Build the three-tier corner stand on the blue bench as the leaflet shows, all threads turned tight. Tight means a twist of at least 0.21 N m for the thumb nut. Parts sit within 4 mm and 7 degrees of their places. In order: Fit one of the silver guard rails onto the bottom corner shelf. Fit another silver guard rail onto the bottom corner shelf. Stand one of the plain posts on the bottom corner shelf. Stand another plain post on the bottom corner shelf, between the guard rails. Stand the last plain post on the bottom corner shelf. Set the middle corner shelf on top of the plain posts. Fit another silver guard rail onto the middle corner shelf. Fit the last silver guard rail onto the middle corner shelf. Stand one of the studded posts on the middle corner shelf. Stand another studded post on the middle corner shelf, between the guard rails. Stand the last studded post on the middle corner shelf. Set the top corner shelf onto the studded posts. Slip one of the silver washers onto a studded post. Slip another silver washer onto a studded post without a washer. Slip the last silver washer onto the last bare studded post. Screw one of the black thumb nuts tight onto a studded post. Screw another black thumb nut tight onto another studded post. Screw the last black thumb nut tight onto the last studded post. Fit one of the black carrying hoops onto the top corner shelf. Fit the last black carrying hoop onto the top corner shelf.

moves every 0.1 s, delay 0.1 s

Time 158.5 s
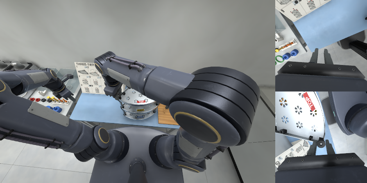C557 R475614315500600500466500406035e530533263 L391641324500600500582500443019e421535269

hold
R501500499500487500500
R501500499500463500500
R501499499500445500500
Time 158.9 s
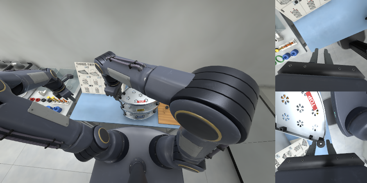C557 R475614315500600500480500402035e530533264 L391641324500600500582500443019e421535269

R502499499500440500500
R501499499500439501500
R501499499500439501500
R501499499500438500500
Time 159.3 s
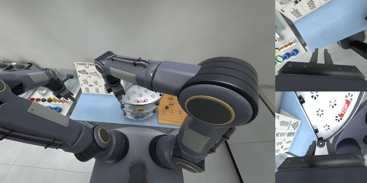C557 R475614315500600500563500422035e535532269 L391641324500600500582500443019e421535269

R501500499500439500500
R501500499500438500500
R501499499500439500500
R501499499500438500500
